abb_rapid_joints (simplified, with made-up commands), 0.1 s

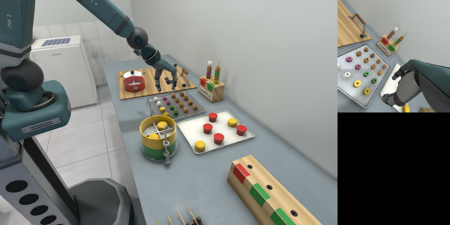R joints 18 15 120 11 -8, 539 -147 1024, -8 -6 -100, 98 -20 -6, 30, tips 15 16 124, 15 78 126, 6 44 74. Torso joints 665. Base. Camera 203 -741 1382, 41 70 -58, 86 -51 -2
MoveAbsJ [18.1,15.2,120.3,10.7,-8.0], v10, fine, tool0;
g_MoveTo 30.2;
Set_thumb [15.3,15.7,124.5];
Set_index [15.2,78.1,125.7];
Set_middle [6.4,43.7,73.8];
Set_torso [664.8];
Set_base [0.0,0.0,0.0];

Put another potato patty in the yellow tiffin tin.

MoveAbsJ [18.2,15.3,120.2,10.7,-8.0], v10, fine, tool0;
Set_thumb [15.4,15.7,124.5];
Set_index [15.3,78.4,125.7];
Set_middle [6.4,43.7,73.9];
Set_base [-0.1,0.0,-1.0];
